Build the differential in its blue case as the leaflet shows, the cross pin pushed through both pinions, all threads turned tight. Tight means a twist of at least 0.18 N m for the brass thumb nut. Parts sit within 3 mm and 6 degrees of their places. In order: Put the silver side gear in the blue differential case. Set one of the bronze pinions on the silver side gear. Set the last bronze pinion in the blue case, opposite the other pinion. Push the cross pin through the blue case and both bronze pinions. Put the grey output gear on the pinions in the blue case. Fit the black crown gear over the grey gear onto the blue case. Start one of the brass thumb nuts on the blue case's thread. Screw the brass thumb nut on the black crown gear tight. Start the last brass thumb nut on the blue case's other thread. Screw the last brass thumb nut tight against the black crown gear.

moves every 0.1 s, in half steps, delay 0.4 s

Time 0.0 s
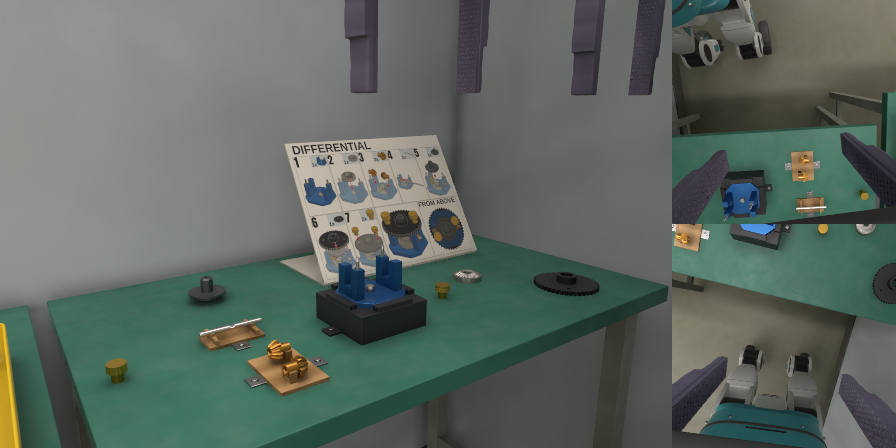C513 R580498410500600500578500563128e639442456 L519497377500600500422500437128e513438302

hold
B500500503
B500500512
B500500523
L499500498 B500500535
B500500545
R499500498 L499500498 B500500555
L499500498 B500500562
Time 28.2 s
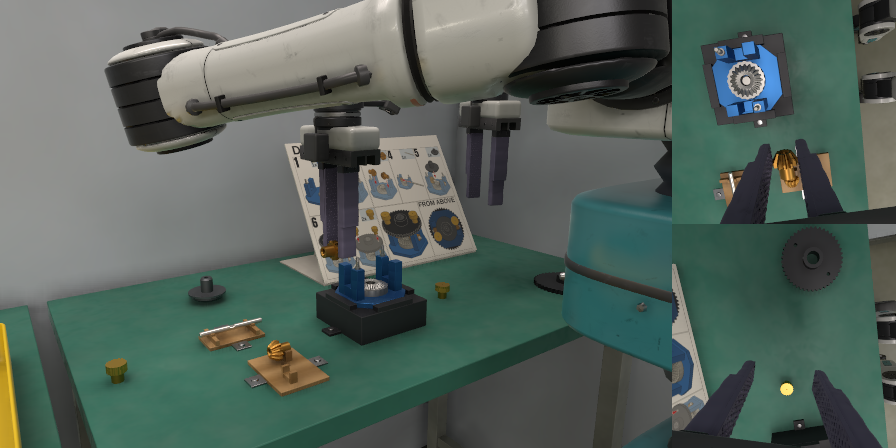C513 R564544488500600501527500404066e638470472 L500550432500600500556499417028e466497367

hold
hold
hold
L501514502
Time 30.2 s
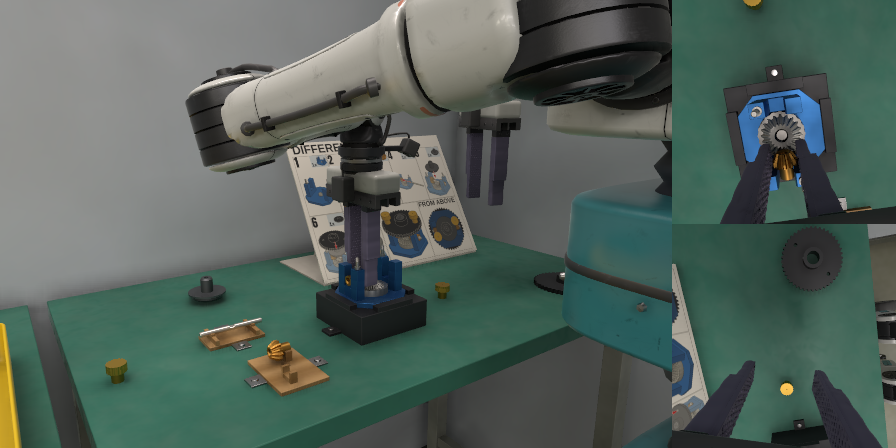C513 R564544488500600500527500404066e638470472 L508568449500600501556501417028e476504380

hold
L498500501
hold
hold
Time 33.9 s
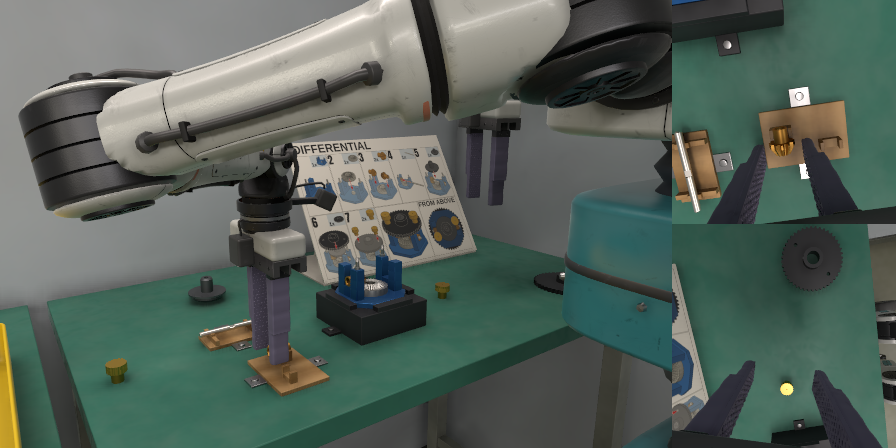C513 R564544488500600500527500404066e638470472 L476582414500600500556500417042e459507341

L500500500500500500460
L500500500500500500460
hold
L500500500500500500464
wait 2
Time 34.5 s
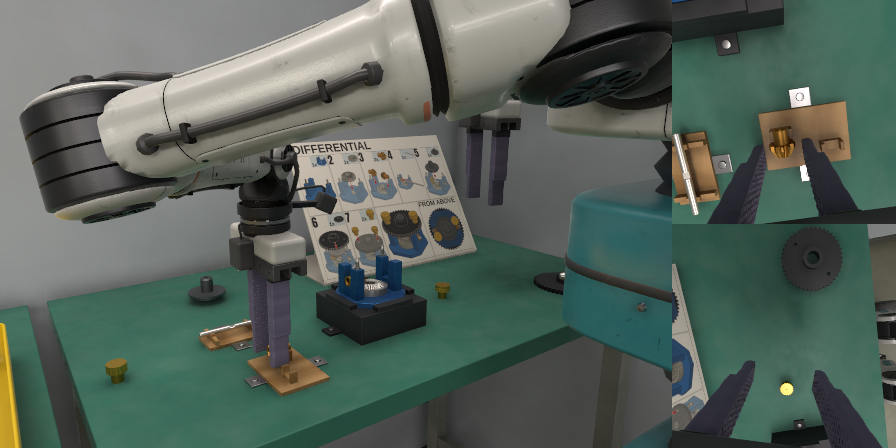C513 R564544488500600500527500404066e638470472 L476583414500600500556500417042e459507341

hold
L500482500
L501462502
L510442509
L520432520
L534428534e503476542
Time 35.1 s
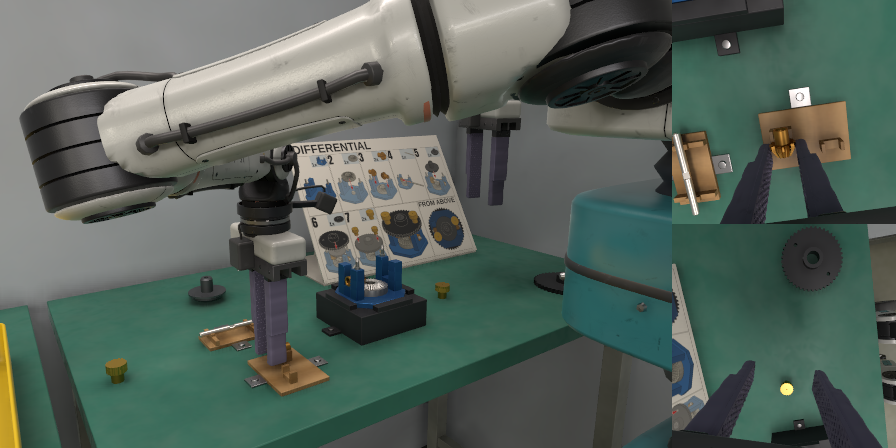C513 R564544488500600500527500404066e638470472 L476583414500600500556500417027e459507341

L547430546e508472561
L554432552e515478569
L557436555e521482571
L558442557e526478574
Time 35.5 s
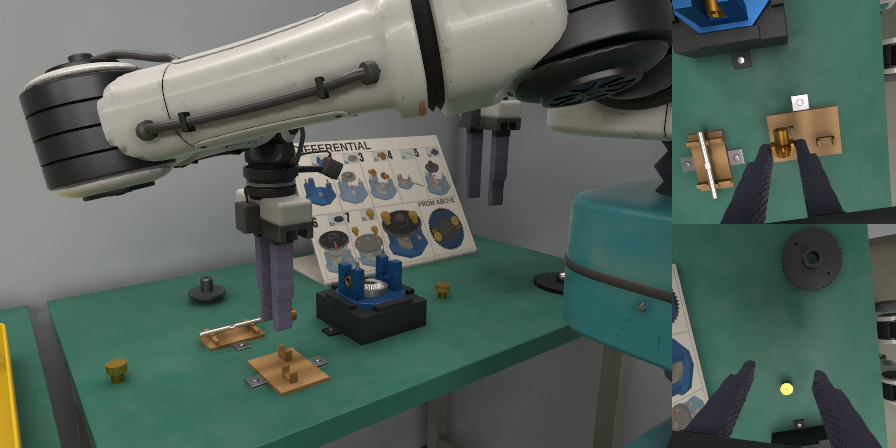C513 R564544488500600500527500404066e638470472 L479570417500600500556500417027e459503343

L561452558
L565468563
L569484568
L569494568502500499500
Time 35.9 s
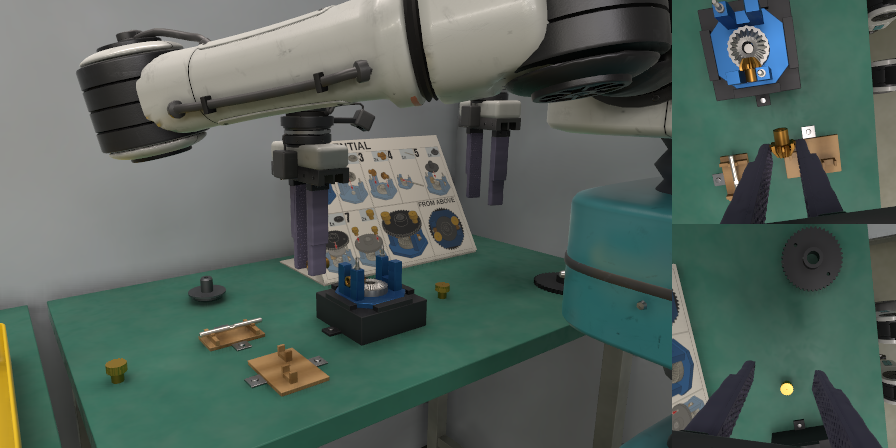C513 R564544488500600500527500404066e638469472 L490555429500600500556500417027e462498358

L567500564
L551502551
L535502536
L517502517
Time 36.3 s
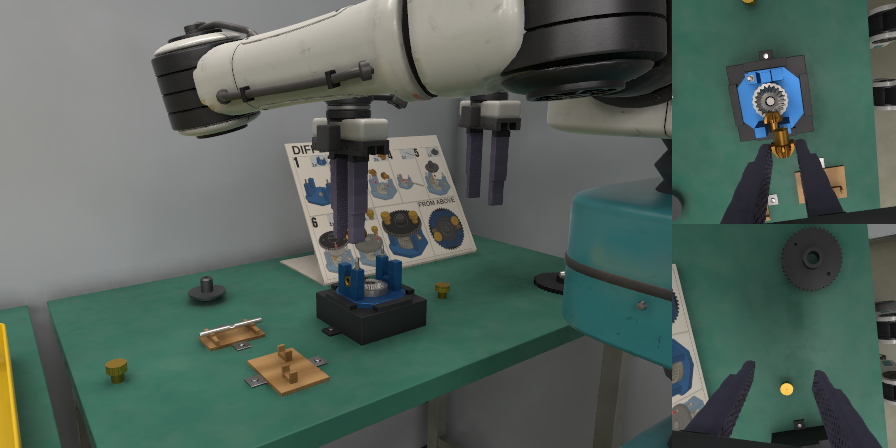C513 R564544488500600500527500404066e638469472 L505549443500600499556499417027e470495375

hold
hold
L500500500
L500502500
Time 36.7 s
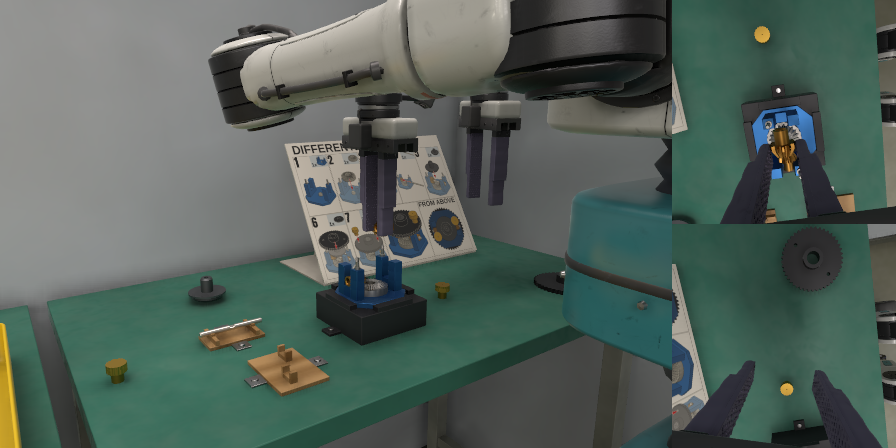C513 R564544488500600500527500404066e638469472 L515550453500600500556500417027e480494387

L500514500
L497528499
L497540499
L497544499
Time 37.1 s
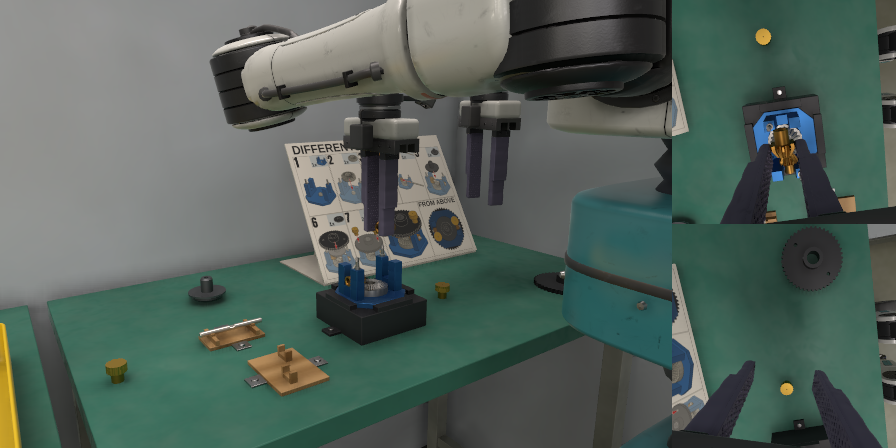C513 R564544488500600500527500404066e638469472 L515550453500600500556500417027e480494387

L500542500
L500538500
L500534500
L500530500
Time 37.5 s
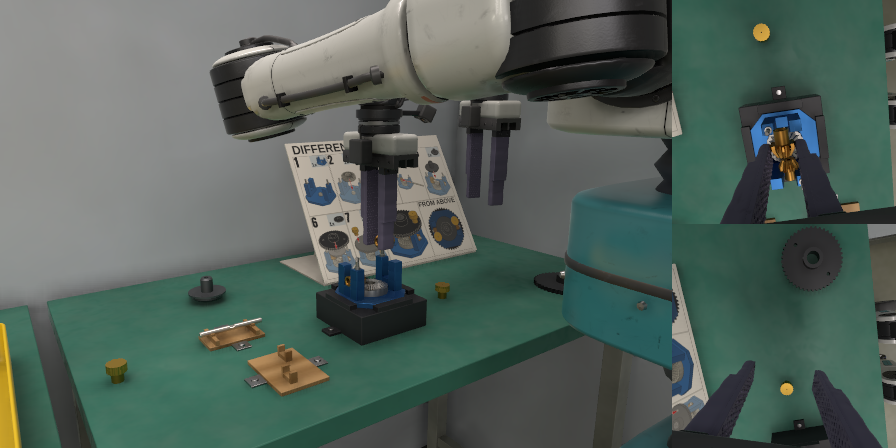C513 R564544488500600500527500404066e638469472 L514557453500600500556500417027e480497387

L500524500
L500518500
L501512502
L503508501
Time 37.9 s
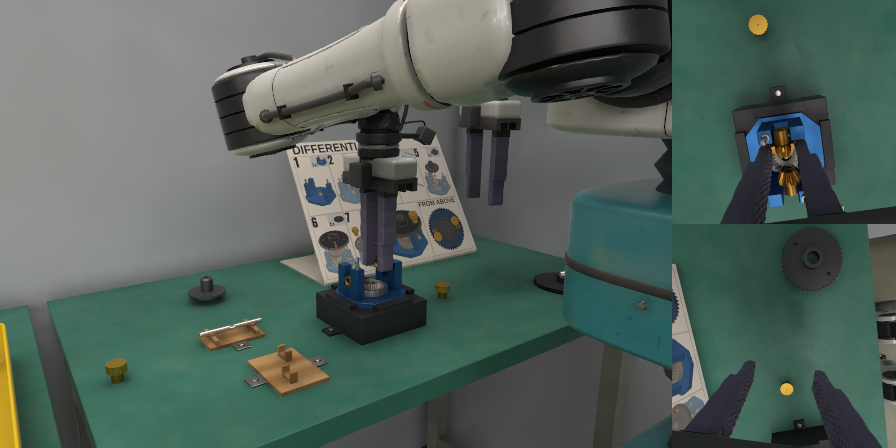C513 R564544488500600500527500404066e638469472 L514565453500600500556500417027e481501386

L503504501
hold
hold
L500500500500500500510
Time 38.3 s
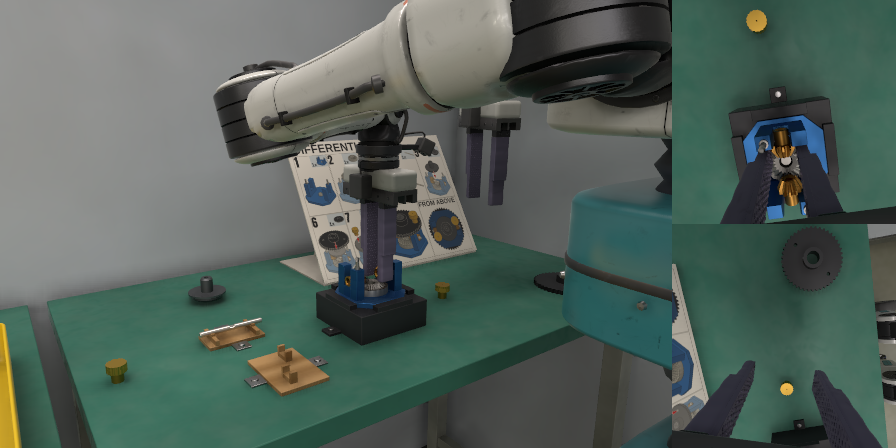C513 R564544488500600500527500404066e638469472 L514568453500600500556500417027e481503386

hold
hold
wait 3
R500500500500504500474 L500498500
R500500500500520500500 L499490498
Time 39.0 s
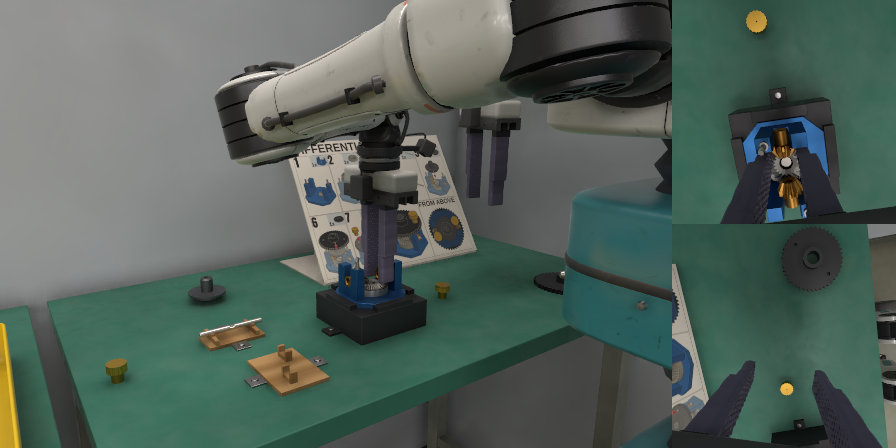C513 R564544488500600500527500404066e638469472 L515569453500600500556500417027e481503386

R500500500500538500500 L497478499
R500500500500560500500 L497456499
R500500500500578500500 L497436499500498500500
R500500500500588500500 L495428498500496500500
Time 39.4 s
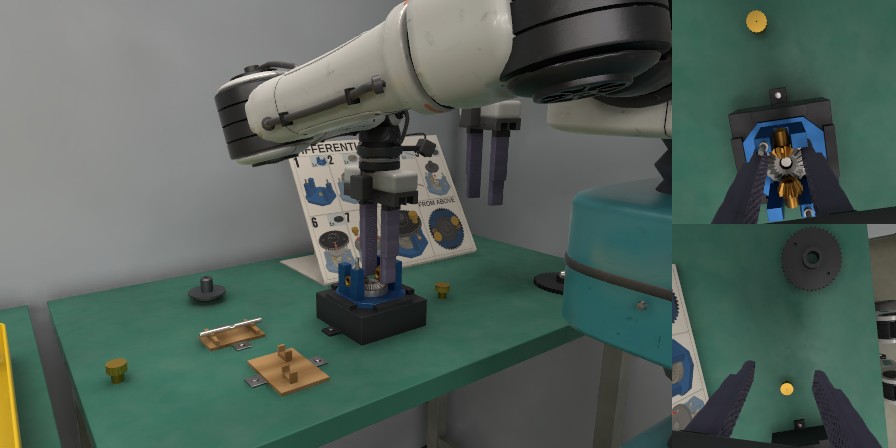C513 R564544488500600500526500403066e638469472 L515569453500600500556500417037e481503386

R500500500500590500500 L492434497498492501485
R500500500500590500500 L485456495498482501500
R500500500500590500500e499486496 L478478493500474500500
R500500500500590500500 L473492491499468498500
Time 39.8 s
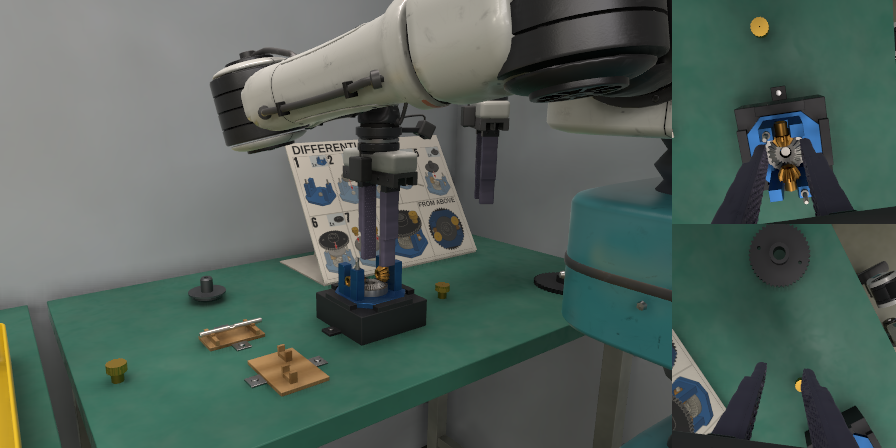C513 R564544488500600500484500401040e637469472 L514560453500600500556500417037e480499386

R500498500500586500500 L473498491499464498500
R500500500500570500500 L473500491500464500500
R497500499500552500500 L473500491501464502500
R488502492499534503500 L470500490500464500500
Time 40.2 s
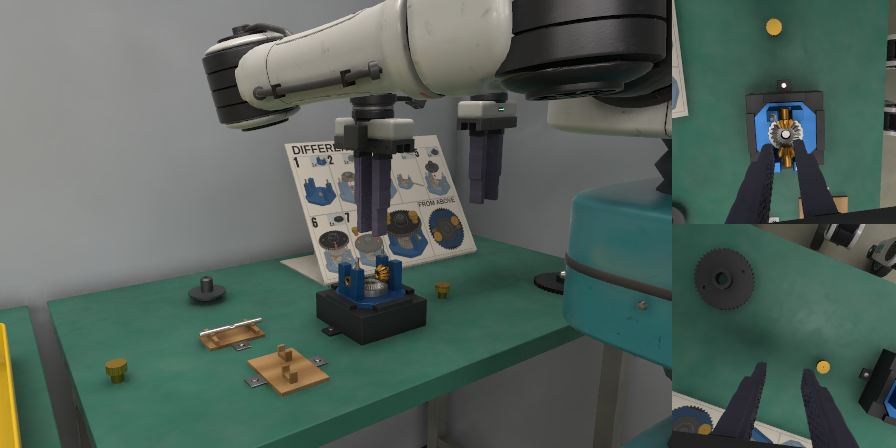C513 R565544488500600500425500434040e637467472 L511549452500600500566500425022e478494385

R475504484499522503500 L470502490500464500500
R462506474498524505500 L470502490500464500500
R451506467494530507500 L472500489500466500500
R445506463492532507500 L472500489500466500500
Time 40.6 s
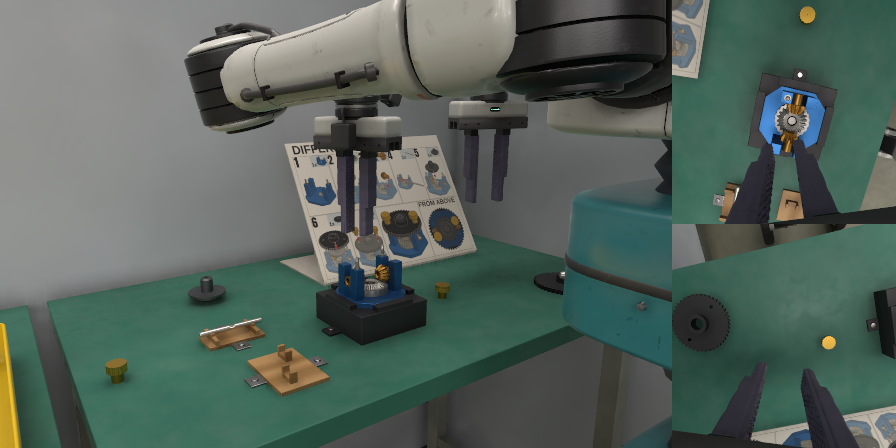C513 R564544488500600500402500481040e637466471 L505549450500600500584500446022e475494382

R443506464492534507500e464494496 L471500492500464500500
R443506464492534507500e464496496 L471500492498464501500
R443506464492534507500 L470500490498464501500
R445508461491534505500 L472502489500464500500
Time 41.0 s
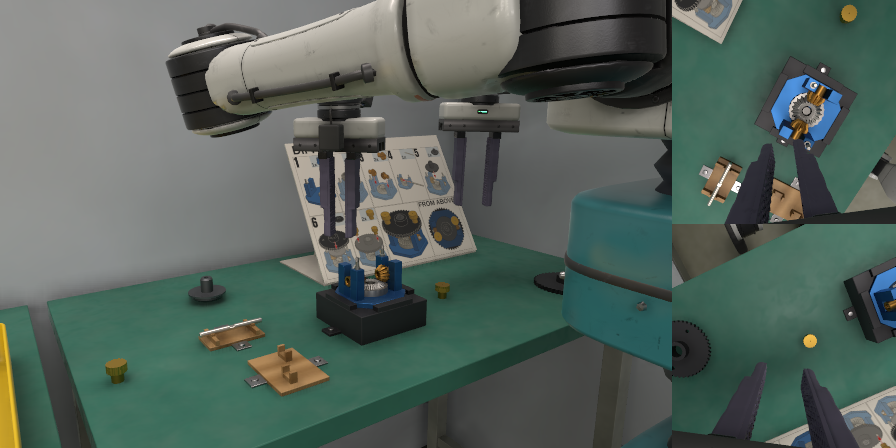C513 R557545482496600497400496502040e632466471 L499549447500600500595500470022e472495378

R445508461491534505500 L472504489500464500500
R443506464491534505500 L473508491500466500500
R445506463489534506500 L474510493500466500500
R445506463489532506500 L474512493500464500500
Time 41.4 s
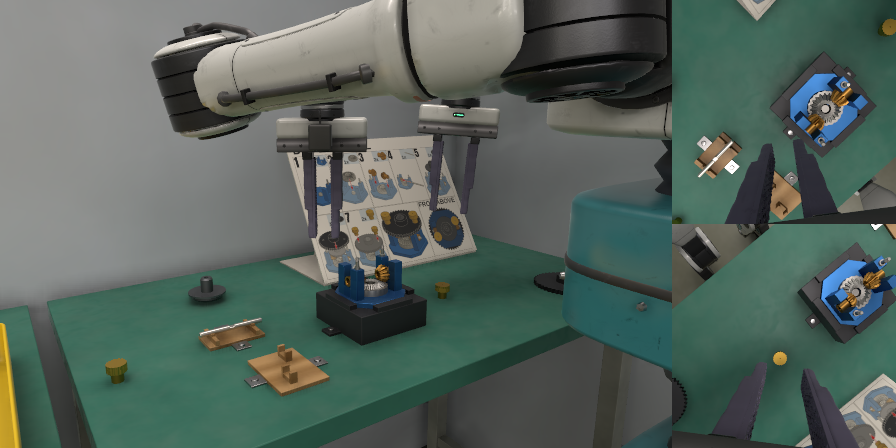C513 R544546474490599493404493528040e625466471 L493549445500600500600500497022e470495375

R443506464489532504500 L476514492500464500500
R443506464489534504500 L475514490500464500500
R445508463489534504500 L475514490500464500500
R448510464488532502500 L476514492500466500500
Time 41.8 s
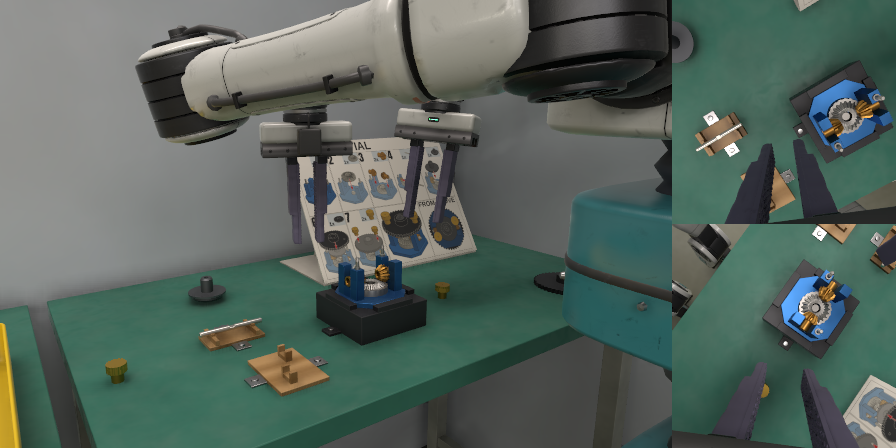C513 R532548465485598489415492552040e617467469 L487551443500600500597500524022e468496371

R451512467488528502500 L474514493500466500500
R463512476491520504500 L473514491500464500500
R478514487494512502500 L475514490501464502500
R492510495498506501500 L476514492501464502500
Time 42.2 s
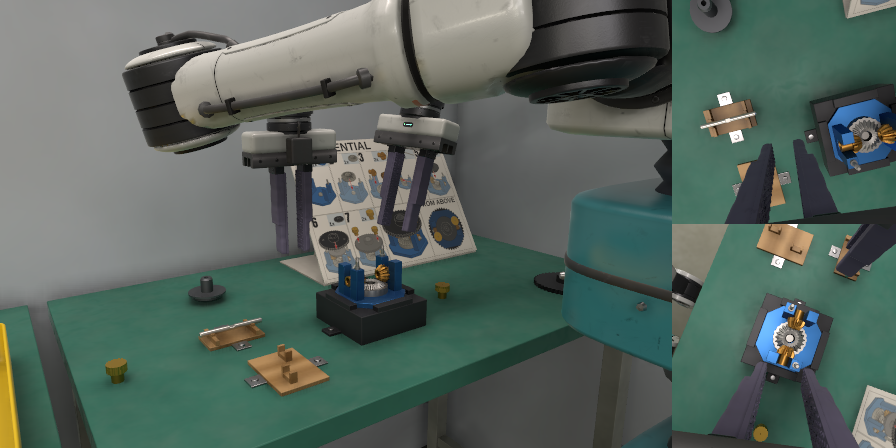C513 R520549457479597486431495572040e608469467 L481554441500600500587500550022e466498368

L476514492500466500500
L476514492500466500500
L475514490500464500500
R500500500 L475514490500464500500
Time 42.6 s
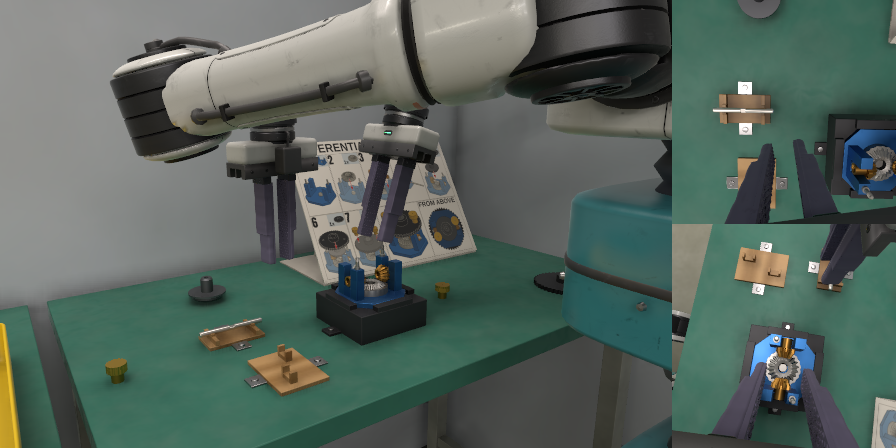C513 R512552452475595483443500582040e602471465 L476557439500600500570500571022e465499365

L476514492500464500500
L476514492500464500500
L473514491500464500500
L473514491500466500500
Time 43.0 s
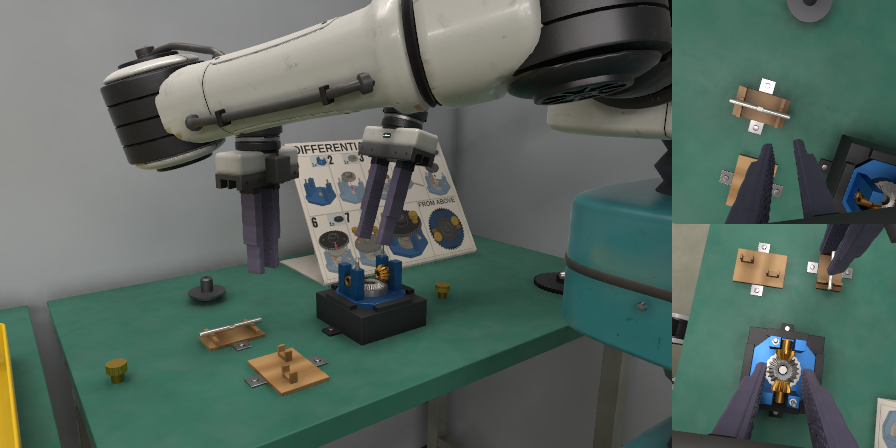C513 R512553451475595483444500583040e602471465 L470560437500600500548500587022e464501362

L476514492500466500500
L476514492498464501500
L475514490498464501500
L475514490500464500500
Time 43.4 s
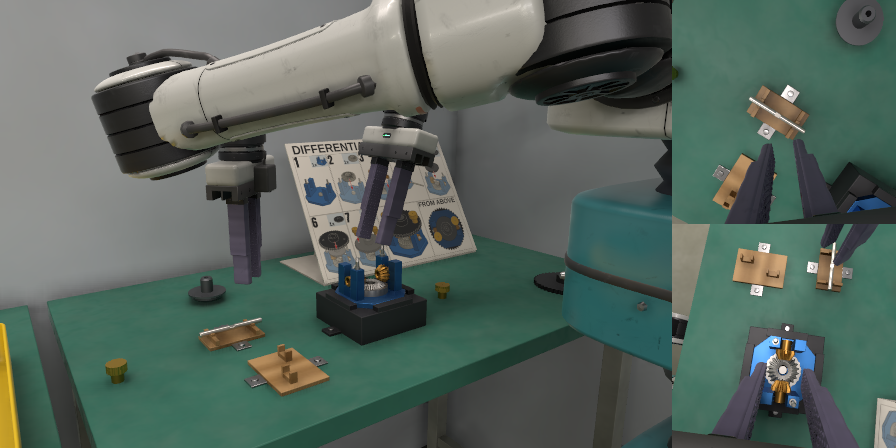C513 R512553451475595483444500583040e602471465 L465563435500600500523500597022e463502360

L475514490500464500500
L476514492500466500500
L476514492501466502500
L474514493501464502500
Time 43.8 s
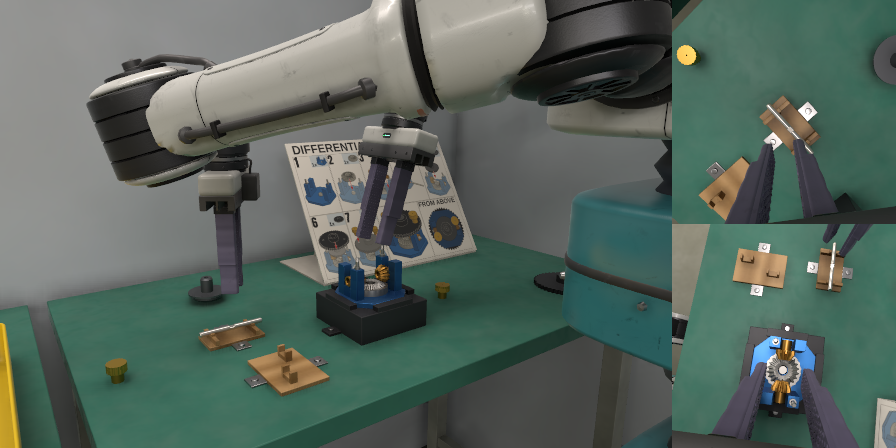C513 R512553451475595483444500583040e602471465 L459566433500600500496500600022e463503359

L476516492500464500500
L478520491500468500500
L480526493500474500500
L488528496500484500500
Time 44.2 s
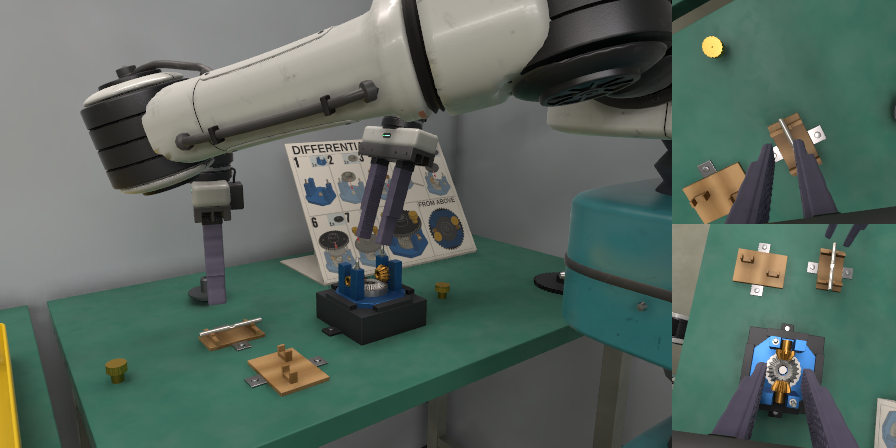C513 R512553451475595483444500583040e602471465 L454569431500600500469500595022e463505357

L495528498500492500500
L498518501
L500506500
hold
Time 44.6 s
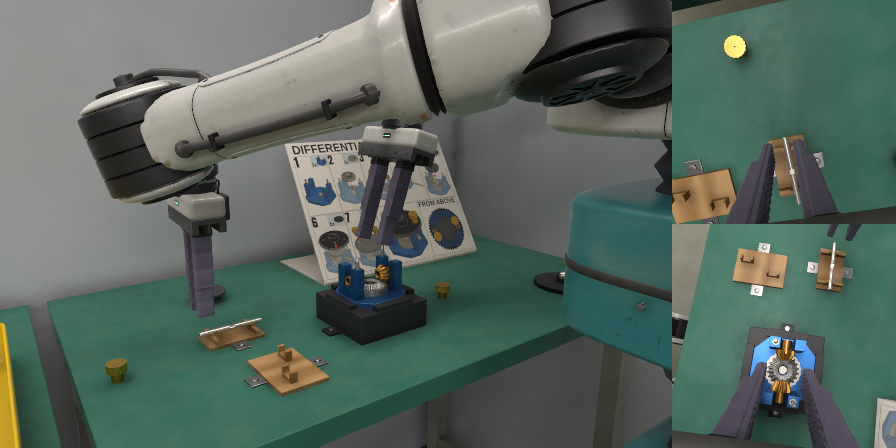C513 R512553451475595483444500583040e602471465 L449574429500600500447500585022e463506356

hold
L500508500
L500516500
L500522500
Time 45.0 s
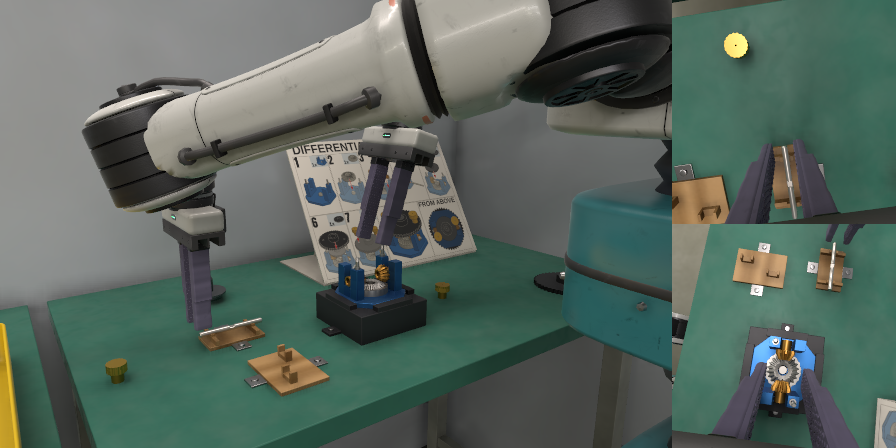C513 R512553451475595483444500583040e602471465 L448578429500600500444500583022e463508356

L501524502
L501520502
L500512500
hold
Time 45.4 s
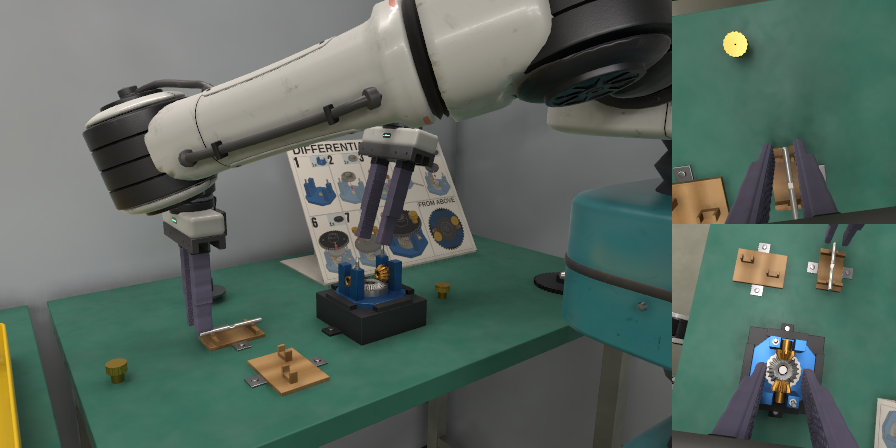C513 R512553451475595483444500583040e602471465 L448579429500600500444500583022e463509356

L498502501
hold
L500500500500500500478
hold
